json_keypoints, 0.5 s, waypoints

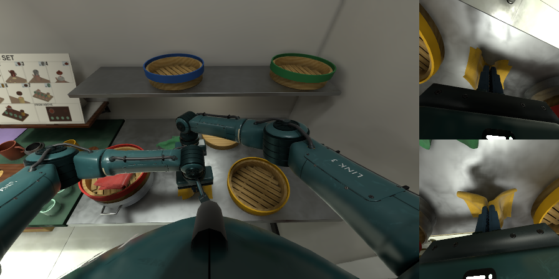R 470 66 78, -18 -3 -98, 16 -99 0, 3. L 375 48 81, 12 2 -99, -16 99 0, 4. Base. Head 0 46. Camera 110 0 611, 70 0 -72, 0 -100 0
{"right": {"points": [491.6, 70.1, 195.9, 467.9, 77.8, 78.0, 471.5, 54.9, 78.0]}, "left": {"points": [361.2, 45.9, 200.6, 373.6, 59.4, 81.4, 377.3, 36.1, 81.5]}, "base": [0.0, 0.0, 0.000], "head": [-0.001, 0.800]}

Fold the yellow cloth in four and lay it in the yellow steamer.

{"right": {"points": [488.9, 45.8, 234.7, 466.3, 55.4, 116.7, 468.2, 32.2, 116.7]}, "left": {"points": [358.3, 36.2, 239.2, 371.7, 49.2, 120.0, 373.7, 24.1, 120.1]}, "base": [0.1, 0.1, 0.000], "head": [0.002, 0.798]}
